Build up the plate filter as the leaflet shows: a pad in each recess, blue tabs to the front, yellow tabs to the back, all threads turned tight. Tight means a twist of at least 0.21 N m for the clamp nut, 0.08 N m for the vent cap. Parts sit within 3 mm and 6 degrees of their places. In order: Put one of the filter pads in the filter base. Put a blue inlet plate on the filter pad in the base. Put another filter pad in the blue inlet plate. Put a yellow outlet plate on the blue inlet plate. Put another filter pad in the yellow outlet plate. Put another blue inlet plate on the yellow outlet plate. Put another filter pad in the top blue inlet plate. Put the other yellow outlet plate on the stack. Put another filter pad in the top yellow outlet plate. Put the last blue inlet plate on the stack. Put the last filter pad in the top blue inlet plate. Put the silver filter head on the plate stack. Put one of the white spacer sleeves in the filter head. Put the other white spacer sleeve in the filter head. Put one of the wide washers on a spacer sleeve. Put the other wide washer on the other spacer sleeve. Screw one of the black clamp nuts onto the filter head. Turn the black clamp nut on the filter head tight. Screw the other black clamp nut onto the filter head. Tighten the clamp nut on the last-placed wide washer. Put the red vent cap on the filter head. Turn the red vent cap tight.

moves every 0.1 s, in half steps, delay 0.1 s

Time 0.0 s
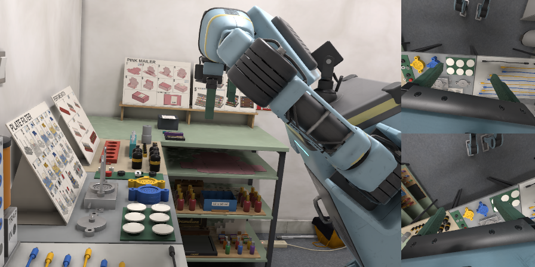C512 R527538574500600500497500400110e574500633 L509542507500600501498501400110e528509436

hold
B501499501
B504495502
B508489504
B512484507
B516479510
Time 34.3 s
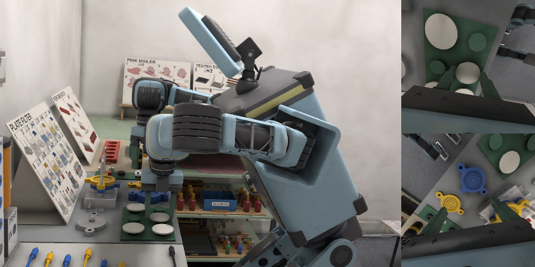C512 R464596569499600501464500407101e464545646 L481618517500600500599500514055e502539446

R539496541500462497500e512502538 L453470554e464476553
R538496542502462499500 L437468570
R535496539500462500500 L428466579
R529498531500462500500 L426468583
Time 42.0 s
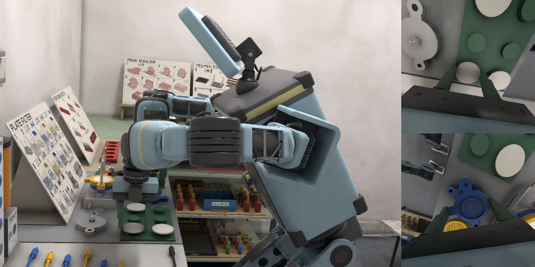C512 R469613560499600501423500436090e461555637 L466618497500600500599500514055e510543437

R477460492500538500500
R458442486500522500500e500462490
R442434480500518500500
R432428477498518501500
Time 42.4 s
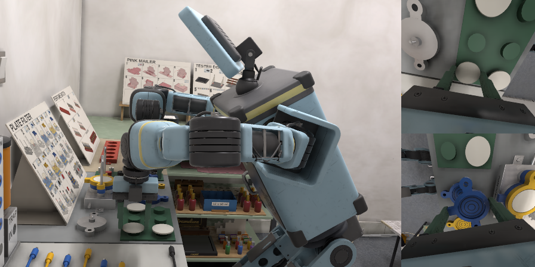C512 R462603558499600501408500462090e461551636 L466618497500600500599500514055e510543437

R432426477498518501500
R432426477501520502500
R436432480501518502500
R449440485500518500500
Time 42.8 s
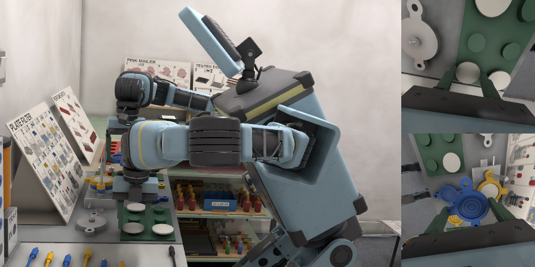C512 R448587553500600501403500475090e462543630 L466618497500600500599500514055e510543437

R467452489500518500500
R484472494
hold
hold
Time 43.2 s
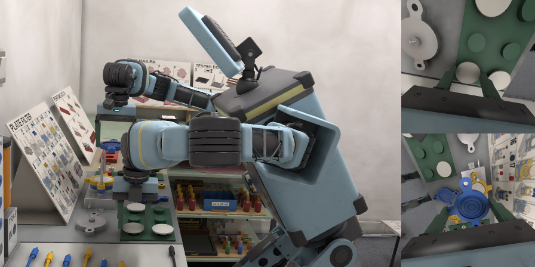C512 R442579551500600501401500485090e463538624 L466618497500600500599500514055e510543437

R500500500498502501500
hold
R500500500500500500500
R497502500
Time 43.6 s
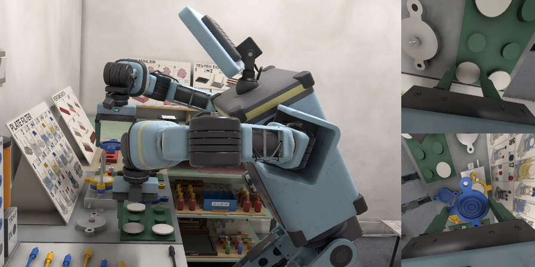C512 R442579551499600500401499486090e463538625 L466618497500600500599500514055e510543437

R482504498
R466506497
R468508496
R480508497
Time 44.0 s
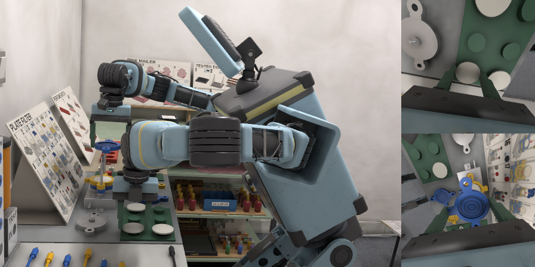C512 R438580551500600501401500485090e462539623 L466618497500600500599500515055e510543437

R492508499
R498510501
R501514502
R500520500
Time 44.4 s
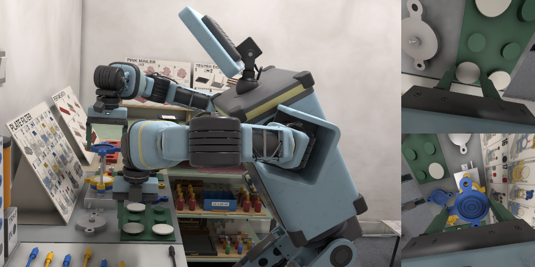C512 R436582551499600501401500485090e462540622 L466618497500600500599500514055e510543437

R500532500
R502544499
R502554499
R500560500
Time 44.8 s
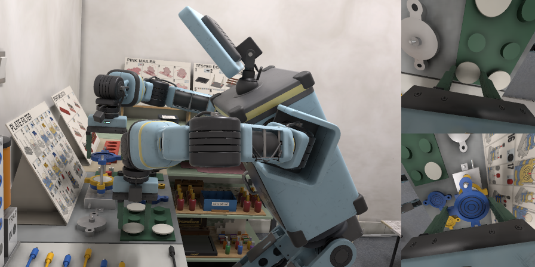C512 R436590551499600501401500485090e462543623 L466618497500600500599500515055e510543437

R498564501
R500560500
R501544502
R500524500
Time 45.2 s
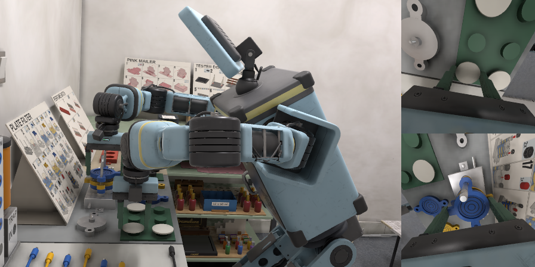C512 R436603551500600501401500485090e461550623 L466618497500600500599500514055e510543437

R500508500
hold
hold
R500504500500500500511
hold
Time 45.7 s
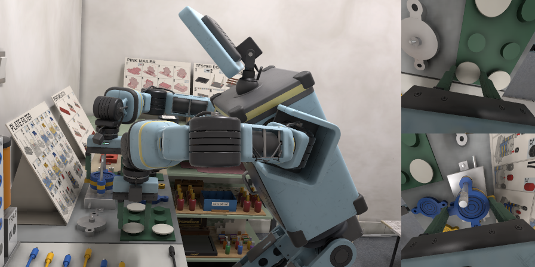C512 R436604551500600501401500485090e461552624 L466618497500600500599500514055e510543437

hold
hold
R500496500
R500488500
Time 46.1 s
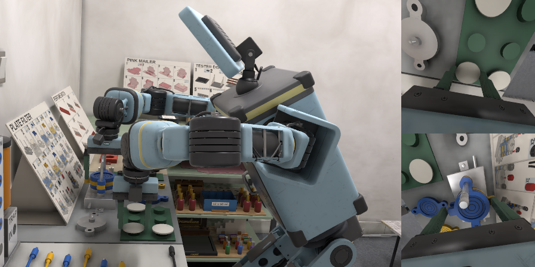C512 R436605551499600501401500485101e461552624 L466618497500600500599500515055e510543437

R500480500500508500500
R500476503500524500500e501480502
R503478510500534500500
R508486524500538500500
